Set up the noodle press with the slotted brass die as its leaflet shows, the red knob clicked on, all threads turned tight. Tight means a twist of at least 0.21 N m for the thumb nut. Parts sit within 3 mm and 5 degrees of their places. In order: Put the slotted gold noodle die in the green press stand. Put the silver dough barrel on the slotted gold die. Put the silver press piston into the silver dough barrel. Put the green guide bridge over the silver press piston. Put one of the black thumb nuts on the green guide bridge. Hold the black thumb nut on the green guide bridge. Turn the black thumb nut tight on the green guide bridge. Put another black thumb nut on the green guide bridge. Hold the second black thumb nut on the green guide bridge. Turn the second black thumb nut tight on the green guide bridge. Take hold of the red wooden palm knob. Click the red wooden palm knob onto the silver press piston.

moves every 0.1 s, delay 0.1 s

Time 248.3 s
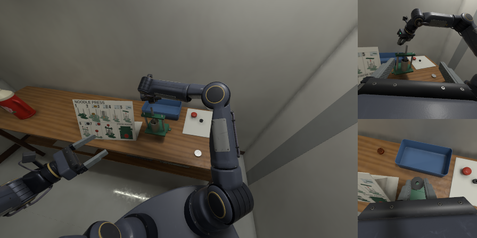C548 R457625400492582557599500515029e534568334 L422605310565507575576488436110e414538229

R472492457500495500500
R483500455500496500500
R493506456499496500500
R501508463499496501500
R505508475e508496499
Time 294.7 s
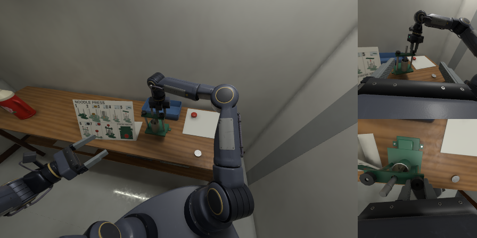C548 R474635375500600500599500489029e543572338 L422605310565507575576488436110e414538230

R502502499500553501500
R502502499500553501500
R502502499500552501500
R502502499500553501500
R502502499500552501500
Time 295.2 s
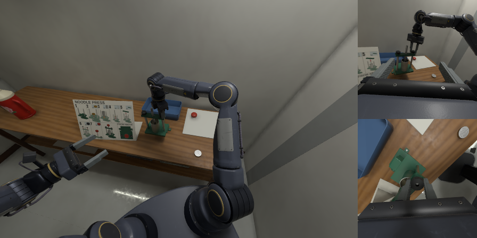C548 R474635375500600500547500412029e541567334 L422605310565507575576488436110e414538230

R502502499500549501500
R502502499500531501500e499499499
R502502499500512500500
hold
hold
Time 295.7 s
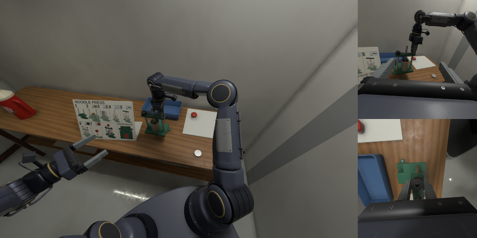C548 R474634375500600500483500401029e539564333 L422605310565507575576488436110e414538229

R503502499500500500510
R503502499500500500509
hold
hold
R501499499500497501500
R500498499500478501500
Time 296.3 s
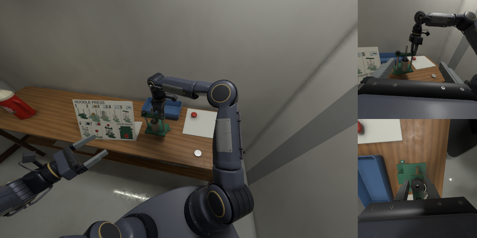C548 R474635375500600500483500402039e539565333 L422605310565507575576488436110e414538229

R500499499500457500500
R501500499501448500500
R501500499501446500500
R501499499500446500500
R501499499500446500500
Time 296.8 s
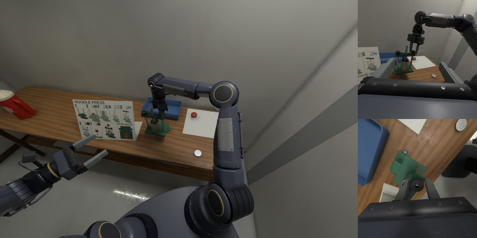C548 R474635375500600500552500415038e541567335 L422605310565507575576488436110e414538229

R501499499500446500500
R500499499500446500500
R501500499501447500500
R501500499501447500500
R501499499500446500500e503513508
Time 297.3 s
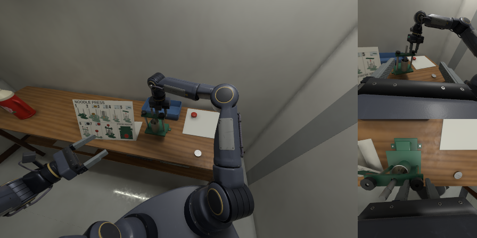C548 R474635375500600500600500499038e543572338 L422605310565507575576488436110e414538229

R501499500500446500500
R500500500500445500500
R501500499500447500500
R501500499500447500500
R501499499500447500500
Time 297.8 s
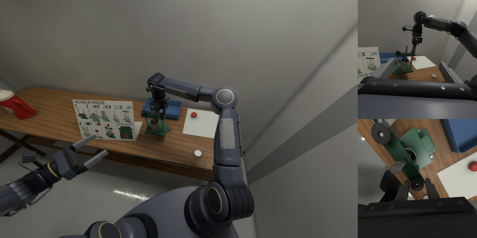C548 R474635375500600500554500584038e545578341 L422605310565507575576488436110e414538229

R500499499500446500500
R500500499500447500500
R501500499500446500500
R501499499500447500500
R501499499500446500500e502511504
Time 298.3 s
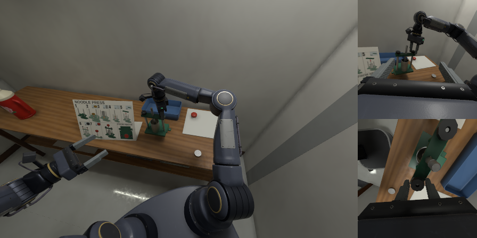C548 R474635375500600500458500591038e545582343 L422605310565507575576488436110e414538229

R501499499500446500500
R501500499500447500500
R500500499500446500500
R501499499500446500500
R501499499500446500500
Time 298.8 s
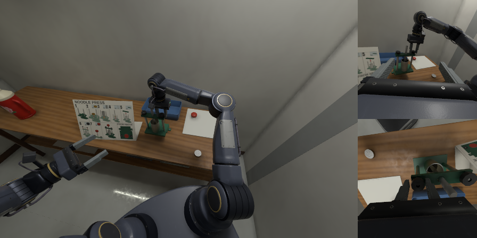C548 R474635375500600500401500512038e546586345 L422605310565507575576488436110e414538229

R501500499501446500500
R500500499500451500500e499509503
R501499499500469500500
R501499500500489500500
R501499499500498500500
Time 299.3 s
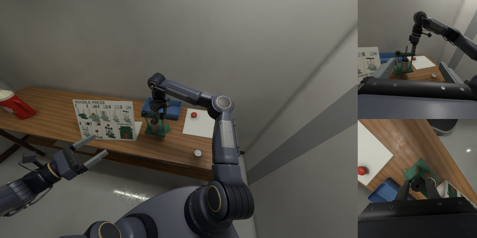C548 R474635375500600500427500432038e546590346 L422605310565507575576488436110e414538229

R500500499500500500479
hold
R501499499
hold
hold
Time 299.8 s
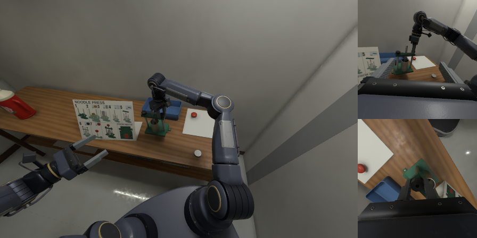C548 R474635375500600500428500431030e546590346 L422605310565507575576488436110e414538229

hold
R501499499500504500500
R501499499500522500500
R501499499500542500500
R501499499500553500500
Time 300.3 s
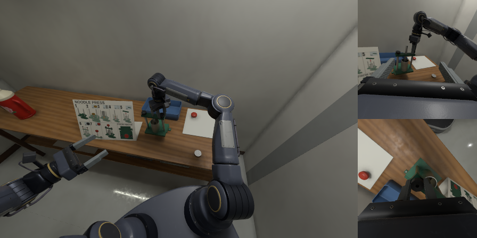C548 R474635375500600500414500449029e546589346 L422605310565507575576488436110e414538229

R501499499500554500500
R502499499500553500500e500496498
R502499499500554500500
R502499499500554500500
R502499499500554500500
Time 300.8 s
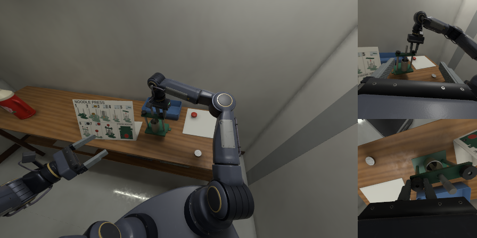C548 R474635375500600500411500545029e546585344 L422605310565507575576488436110e414538229

R502499499500554500500
R502499499500554500500
R502499499500555500500e500495498
R502499499500553500500
R502499499500554500500
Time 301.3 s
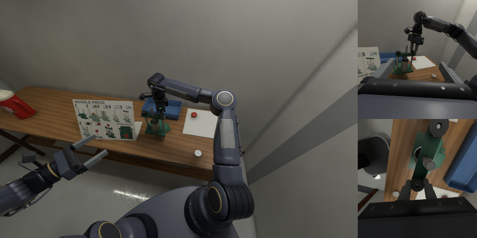C548 R474635375500600500491500600029e546581342 L422605310565507575576488436110e414538229

R502499499500553500500
R502499499500553500500
R502499498500554500500
R502499498500554500500
R502499498500553500500
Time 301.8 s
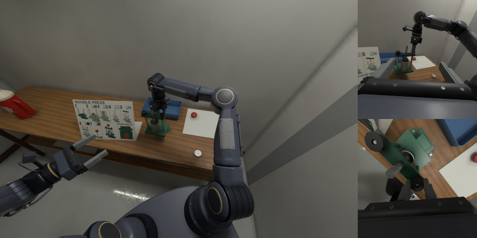C548 R474635375500600500585500553029e544575340 L422605310565507575576488436110e414538229

R502499498500554500500
R502499498500553500500
R502499498500553500500
R502499498500554500500e498494496
R501499498500553500500
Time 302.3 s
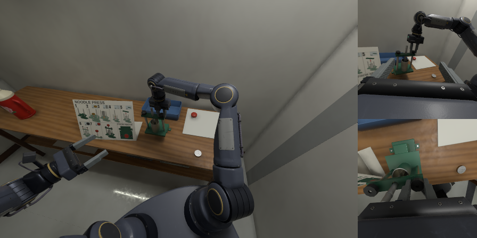C548 R474635375500600500594500465029e543571337 L422605310565507575576488436110e414538229

R501499498500553500500
R501499498500554500500
R501499498500553500500
R501499498500553500500
R501499499500550500500
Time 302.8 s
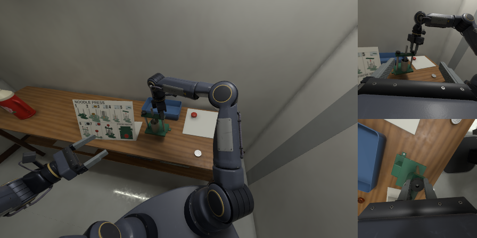C548 R474636375500600500521500402029e541567334 L422605310565507575576488436110e414538229

R501499499500532500500
R501499499500511500500
hold
hold
R501499499500499500510
R501499499500499500509
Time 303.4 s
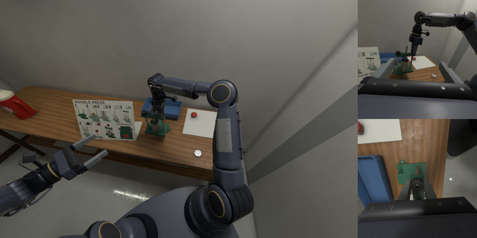C548 R474636375500600500482500402029e539565333 L422605310565507575576488436110e414538229

hold
hold
hold
hold
R501500499500497500500
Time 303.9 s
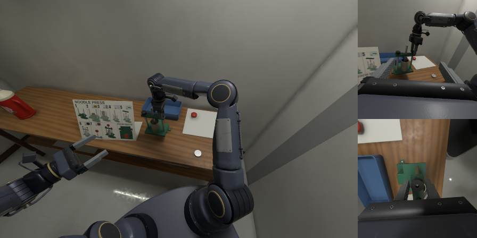C548 R474635375500600500483500401038e539565333 L422605310565507575576488436110e414538229

R501500499500478500500
R501499499500458500500
R501499499500448500500
R501499499500446500500
R501499499500446501500e506511508
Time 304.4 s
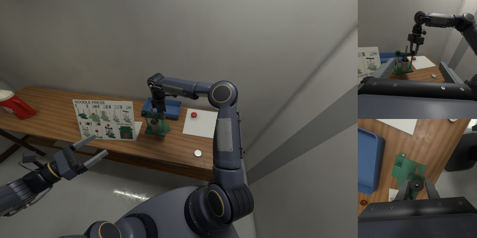C548 R474635375500600500535499406038e540567334 L422605310565507575576488436110e414538229

R501499499500447501500
R501500499501446500500
R500500499501447500500
R500500499500446500500
R501499500500445500500
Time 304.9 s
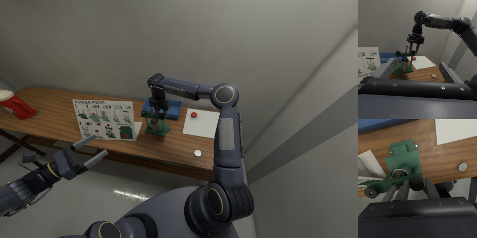C548 R474636375500600500598500479038e543572338 L422605310565507575576488436110e414538229

R501499500501447500500
R501499499500446500500
R501499499500447500500e503513507
R501500499500447500500
R501500499500446500500
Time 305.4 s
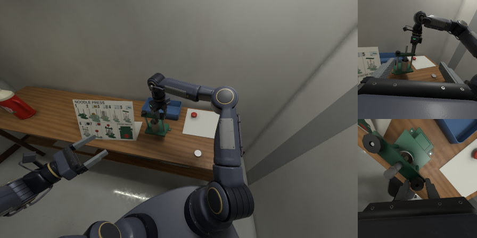C548 R474635375500600500562500579038e545578341 L422605310565507575576488436110e414538229

R501499499500447500500
R501499499500446500500
R500500499500445500500
R500499499500445500500
R501499499500446500500
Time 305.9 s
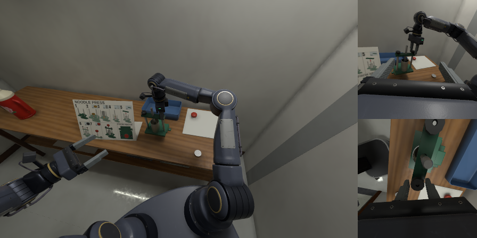C548 R474636375500600500466500594038e545582343 L422605310565507575576488436110e414538229

R501500499500447500500
R501500499500447500500
R501499499500446500500e501511504
R501499499500446500500
R501500499500446500500
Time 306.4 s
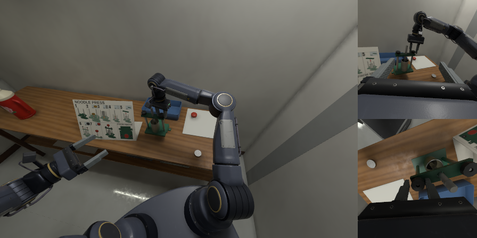C548 R474635375500600500405500532038e546586345 L422605310565507575576488436110e414538229

R500500500500447500500
R500499499500446500500
R501499499500450500500
R501499499501468500500
hold
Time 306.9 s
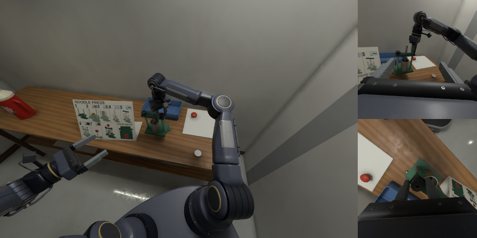C548 R474636375500600500422500438038e546589346 L422605310565507575576488436110e414538229

R501499499
R501500499500500500479
hold
hold
hold
hold
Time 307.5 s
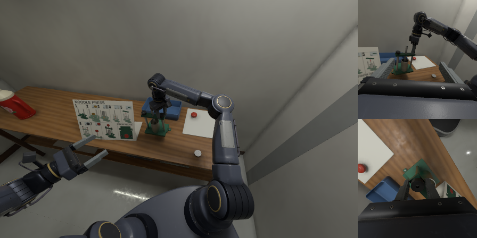C548 R474636375500600500428500430036e546589346 L422605310565507575576488436110e414538229

hold
R501499500500504500500
R501499500500523500500
R501499500500543500500e500499499
R501499500500552500500
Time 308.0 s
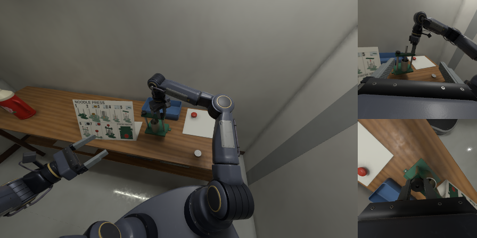C548 R474636375500600500419500441029e546589346 L422605310565507575576488436110e414538230

R501499500500554501500
R501499500500554501500
R502499500500554501500
R502499500500555501500
R502499500500554501500
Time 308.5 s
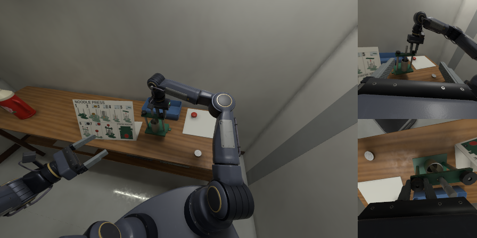C548 R474636375500600500406500535029e546585344 L422605310565507575576488436110e414538229

R502499500500555501500e501495498
R502499500500555501500
R503499499500554501500
R503499499500554501500
R503499499500555500500
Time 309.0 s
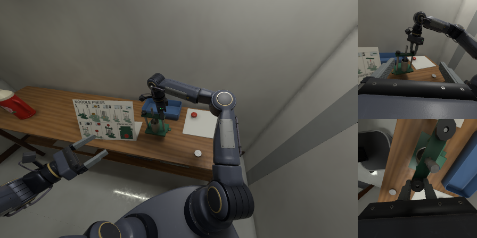C548 R474636375500600500479500598029e545582343 L422605310565507575576488436110e414538229

R503499499500554500500
R503499498500554500500
R503499498500554500500e500494497
R503499498500555500500
R503499498500555500500
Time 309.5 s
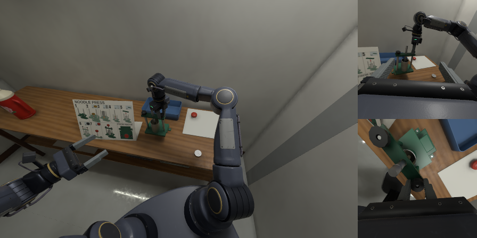C548 R474636375500600500579500561029e545576340 L422605310565507575576488436110e414538229

R502499498500553500500
R502499497500555500500
R502499497500555500500
R502499497500553500500
R501499497500555500500
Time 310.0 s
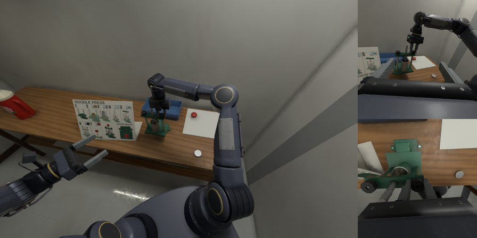C548 R474636375500600500597500476029e543572337 L422605310565507575576488436110e414538229

R501499497500554500500
R501499498500555500500
R501499498500554501500e497494496
R501499498500553501500
R500499498500549501500
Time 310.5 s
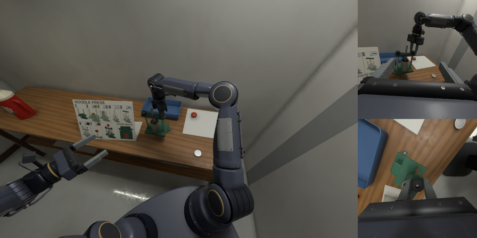C548 R474636375500600500530500404029e541567335 L422605310565507575576488436110e414538229

R500499499500531501500
hold
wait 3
R500499499
hold
hold
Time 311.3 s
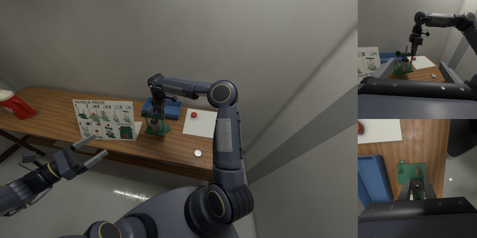C548 R474636375500600500483500401029e539565333 L422605310565507575576488436110e414538229

R500498499500500501510
R500498499500500501509
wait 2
R501500499500500500500
hold
R501500499500489500500
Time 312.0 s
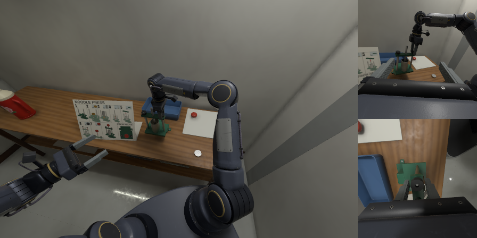C548 R474636375500600500483500401038e540565333 L422605310565507575576488436110e414538229

R501499499500468500500
R501500499500454500500
R501500500500449500500
R501499500500449500500
R501499499501448500500
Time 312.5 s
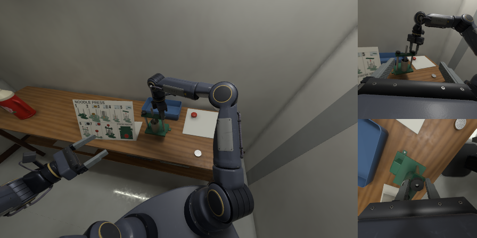C548 R474636375500600500550500413038e541568335 L422605310565507575576488436110e414538229

R501499499501449500500
R501499499500449500500
R501500500500449500500
R501500499500448500500e504512507
R500499499500448500500
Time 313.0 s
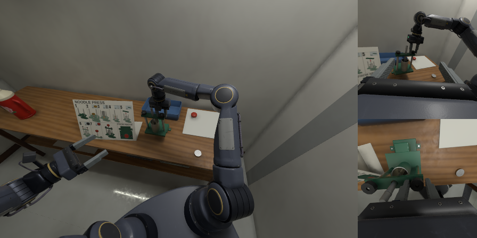C548 R474636375500600500600500491038e543572338 L422605310565507575576488436110e414538229

R501499499500448500500
R501500499500449500500
R501500499500449500500
R500500499500448500500
R500499499501448501500
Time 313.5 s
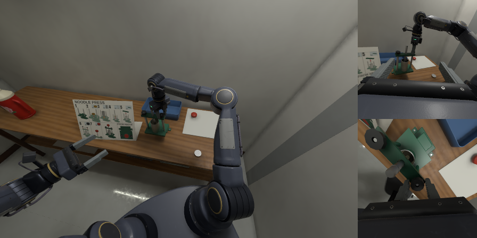C548 R474636375500600499564500577038e544577341 L422605310565507575576488436110e414538229

R501499499500448501500
R502499499500448500500
R501500499500448500500e500512506
R500499499501448500500
R501499499500449500500
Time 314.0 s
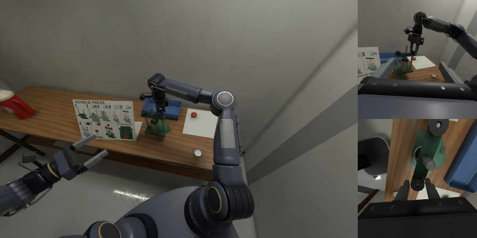C548 R474636375500600500472500596038e546582343 L422605310565507575576488436110e414538229

R501499499500449500500
R501500500500449500500
R501500499501449500500
R500499499501449500500
R500499499500448500500
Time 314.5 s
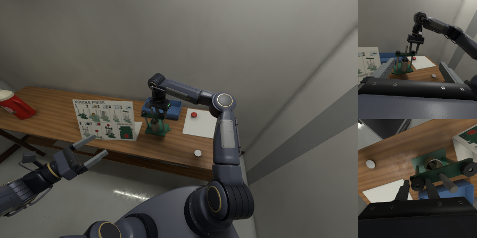C548 R474636375500600500405500532038e546585344 L422605310565507575576488436110e414538229

R501499499500460500500e498509504
R501500499500481500500
R501500499
hold
R501499499500501500479
hold
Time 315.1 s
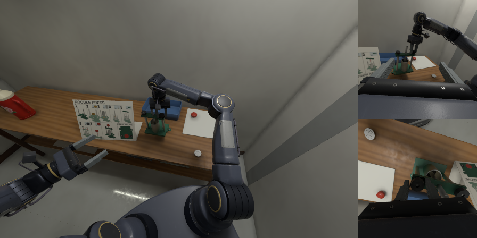C548 R474636375500600500401500486038e546588345 L422605310565507575576488436110e414538229

hold
hold
hold
hold
R501499499500512500500
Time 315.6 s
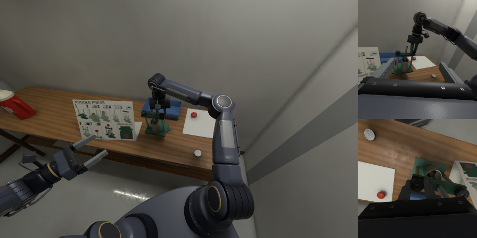C548 R474636375500600499401499486029e546588345 L422605310565507575576488436110e414538229

R501499499500533500500
R501499499500548500500
R501499499500552500500
R501499499500553500500
R501499499500553500500
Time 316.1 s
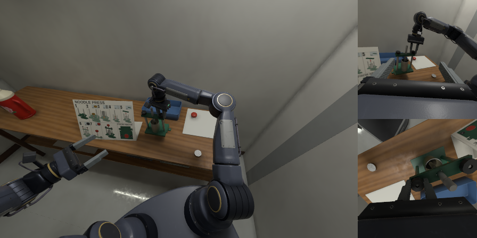C548 R474636375500600500417500556029e546585344 L422605310565507575576488436110e414538229

R501499499500553500500
R501499499500553500500e498496498
R501499499499554500500
R501499499499555500500
R501499499499554500500
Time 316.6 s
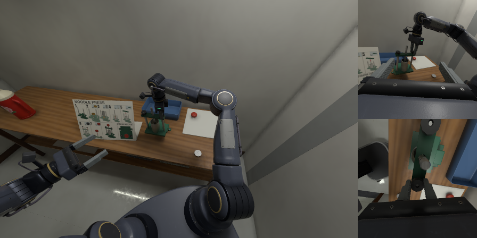C548 R474636375500600500503500600029e545581343 L422605310565507575576488436110e414538229

R501499499499553500500
R501499499499554501500
R501499498499553501500
R501499498499553501500
R501499498500553501500
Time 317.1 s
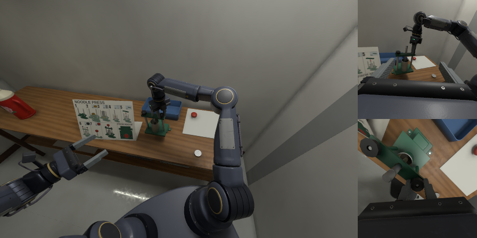C548 R474636375501600500586499552029e544576340 L422605310565507575576488436110e414538229

R501499498500554501500e499494497
R501499498500554501500
R501499498500554501500
R501499498500554501500
R501499498500555501500
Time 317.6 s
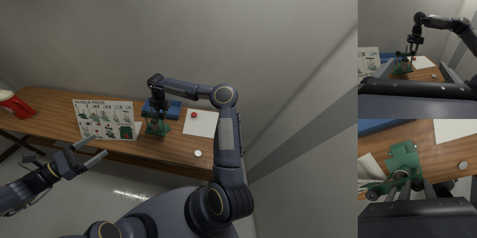C548 R474636375501600500589499455029e543572338 L422605310565507575576488436110e414538229

R500499498500554501500
R500499498501553501500
R500499499501553501500
R500499499501541501500
R500499499501520501500
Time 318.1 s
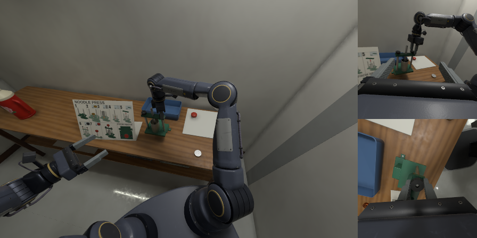C548 R474636375501600499512499401029e540567334 L422605310565507575576488436110e414538229

hold
hold
R500499499501501501515
hold
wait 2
R501499499501501500500
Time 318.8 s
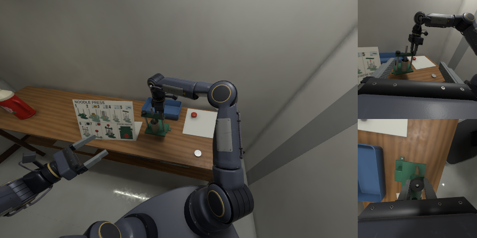C548 R474636375500600499502499400035e540566334 L422605310565507575576488436110e414538229

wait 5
R501500499
hold
hold
hold
R501485499
